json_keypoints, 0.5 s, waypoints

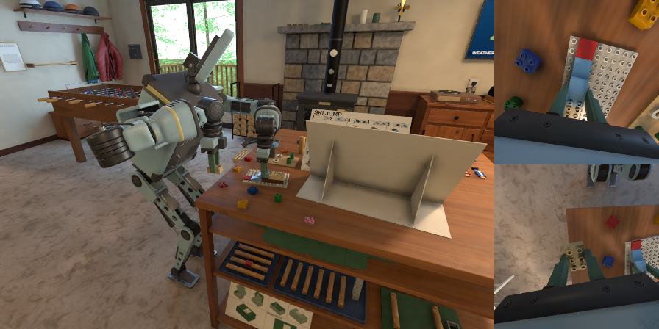R 399 -283 150, 1 1 -100, -19 98 1, 30. L 511 -67 46, 1 0 -100, -17 99 0, 31. Base. Camera 829 -972 540, -36 83 -43, 92 40 0
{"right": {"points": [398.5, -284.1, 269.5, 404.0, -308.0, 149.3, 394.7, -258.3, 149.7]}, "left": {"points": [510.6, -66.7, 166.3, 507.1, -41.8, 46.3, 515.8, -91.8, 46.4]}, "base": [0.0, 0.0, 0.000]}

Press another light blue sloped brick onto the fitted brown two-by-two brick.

{"right": {"points": [400.6, -284.8, 269.0, 403.1, -293.7, 148.9, 399.4, -273.7, 149.1]}, "left": {"points": [511.5, -66.1, 169.4, 510.7, -56.4, 49.4, 514.1, -76.1, 49.4]}, "base": [-0.1, -0.1, 0.000]}
